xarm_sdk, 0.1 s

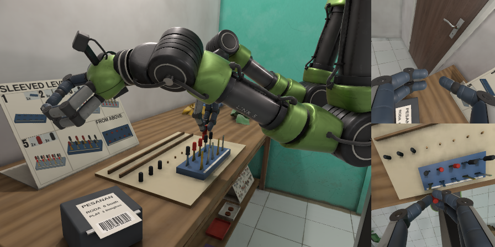R 389 80 162, 0 -1 -100, -14 -99 1, 0, tips 0 -9 145, 12 7 146, -12 10 146. L 509 475 262, 65 57 -51, 75 -58 32, 20, tips 0 19 130, 12 -18 131, -12 -18 130. Base. Camera 109 739 364, 44 -86 -27, -88 -47 4
right.set_servo_cartesian([389.2, 80.3, 162.1, 179.7, -0.2, -7.9])
right.set_gripper_position(3)
right.move_thumb(0.0, -9.1, 144.8)
right.move_index(11.5, 6.8, 146.0)
right.move_middle(-11.5, 10.1, 146.5)
left.set_servo_cartesian([508.8, 475.1, 262.1, 147.9, -53.3, 79.2])
left.set_gripper_position(132)
left.move_thumb(0.0, 18.9, 129.8)
left.move_index(11.5, -17.6, 130.8)
left.move_middle(-11.5, -17.8, 130.3)
base.move(0.0, 0.0, 0.0)

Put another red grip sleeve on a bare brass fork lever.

right.set_servo_cartesian([385.7, 85.2, 153.5, 180.1, -0.1, -7.9])
right.set_gripper_position(0)
right.move_thumb(0.0, -6.1, 143.8)
right.move_index(11.5, 5.1, 145.5)
right.move_middle(-11.5, 5.0, 144.5)
left.set_servo_cartesian([508.9, 474.8, 262.2, 147.9, -53.4, 79.2])
left.set_gripper_position(133)
left.move_index(11.5, -17.9, 130.8)
left.move_middle(-11.5, -17.9, 130.2)
base.move(0.2, -0.1, 0.0)
